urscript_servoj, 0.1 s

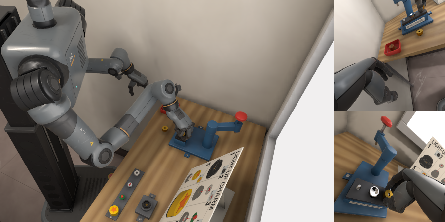R joints 23 9 -50 95 -15 -106 93, 518 -44 74, 1 0 -100, 72 -69 0, 17, tips 16 30 123, 25 64 124, 6 62 124, -14 42 56. L joints -42 12 -20 141 -7 -68 15, 314 236 44, -10 -1 -99, -99 -5 10, 40, tips 17 -18 123, 26 -75 124, 6 -75 125, -13 -40 67. Torso joints 727. Base. Camera 386 -759 932, 6 70 -71, 100 -2 6
servoj([0.3976, 0.1511, -0.8706, 1.6621, -0.2569, -1.8547, 1.6262]) # right
rq_move(211) # right
set_thumb([0.016, 0.030, 0.123]) # right
set_index([0.025, 0.064, 0.124]) # right
set_middle([0.006, 0.062, 0.124]) # right
set_ring([-0.014, 0.042, 0.056]) # right
servoj([-0.7403, 0.2156, -0.3447, 2.4588, -0.1302, -1.1782, 0.2686]) # left
rq_move(148) # left
set_thumb([0.017, -0.018, 0.123]) # left
set_index([0.026, -0.075, 0.124]) # left
set_middle([0.006, -0.075, 0.125]) # left
set_ring([-0.013, -0.040, 0.067]) # left
set_torso([0.727])
set_base([0.000, 0.000, 0.0000])

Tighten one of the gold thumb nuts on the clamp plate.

servoj([0.4004, 0.1486, -0.8727, 1.6597, -0.2590, -1.8584, 1.6255]) # right
rq_move(250) # right
set_thumb([0.020, 0.053, 0.114]) # right
set_index([0.024, 0.052, 0.120]) # right
set_middle([0.006, 0.049, 0.119]) # right
set_ring([-0.013, 0.042, 0.056]) # right
servoj([-0.7408, 0.2160, -0.3440, 2.4590, -0.1290, -1.1775, 0.2683]) # left
rq_move(147) # left
set_ring([-0.013, -0.040, 0.066]) # left
set_base([0.000, 0.000, 0.0003])
